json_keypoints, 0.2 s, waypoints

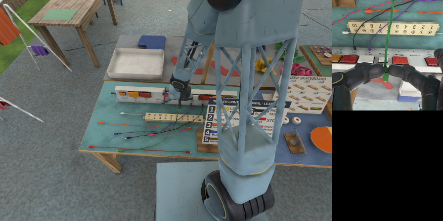R 577 111 1170, 30 -5 -95, 12 99 -1, 4, tips 0 -17 158, 30 94 176, 0 10 161, -30 94 177. Base. Head -2 57. Camera 11 202 1908, 55 -2 -84, -3 -100 0
{"arm": {"points": [540.6, 116.8, 1284.2, 575.5, 98.9, 1170.2, 578.4, 122.6, 1169.8], "thumb": [0.0, -17.2, 158.3], "index": [30.3, 94.5, 176.1], "middle": [0.0, 10.0, 161.2], "ring": [-30.3, 94.2, 176.8]}, "base": [0.0, 0.0, 0.000], "head": [-0.027, 0.988]}

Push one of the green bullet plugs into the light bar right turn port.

{"arm": {"points": [576.2, 70.6, 1238.8, 608.6, 55.3, 1123.8, 611.1, 75.1, 1123.6], "thumb": [0.0, -6.9, 151.9], "index": [30.3, 94.7, 176.4], "middle": [0.0, -5.6, 151.6], "ring": [-30.3, 93.8, 176.8]}, "head": [-0.029, 0.987]}
